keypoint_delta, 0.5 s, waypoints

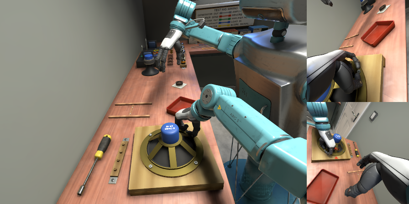R 49 247 673, 0 100 0, -77 0 -64, 81, tips 15 -1 124, 21 94 126, 4 95 126. L 81 434 457, 0 100 0, 72 0 -69, 3, tips 12 -34 106, 25 -60 108, 6 -44 75. Base. Camera 1310, -5 53 85, 100 10 0

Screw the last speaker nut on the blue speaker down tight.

R500500500504500503497500497t500500500i500500500m500501500 L500500500497500503503500497t507496499i494506498m500500500 B500500500
